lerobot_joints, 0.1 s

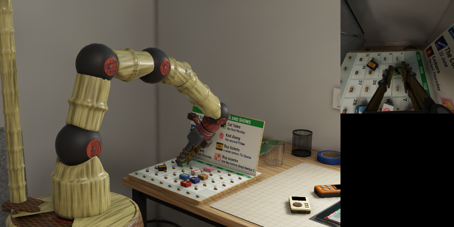R joints 7 20 68 40 -132 -59 -114, 715 95 47, 12 62 -77, 98 -19 0, 26. Torso joints 118. Base. Camera -1053 -1011 785, 81 53 -26, 55 -84 -1
{"j1.pos": 6.9, "j2.pos": 19.6, "j3.pos": 68.4, "j4.pos": 39.8, "j5.pos": -132.4, "j6.pos": -59.2, "j7.pos": -114.3, "grip.pos": 19, "t1.pos": 117.5, "forward.pos": 0.0, "left.pos": 0.0, "turn_left.pos": 0.0}

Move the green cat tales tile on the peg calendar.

{"j1.pos": 6.9, "j2.pos": 19.6, "j3.pos": 68.5, "j4.pos": 39.8, "j5.pos": -132.4, "j6.pos": -59.2, "j7.pos": -114.4, "grip.pos": 30, "t1.pos": 117.5, "forward.pos": 0.1, "left.pos": 0.0, "turn_left.pos": 0.0}
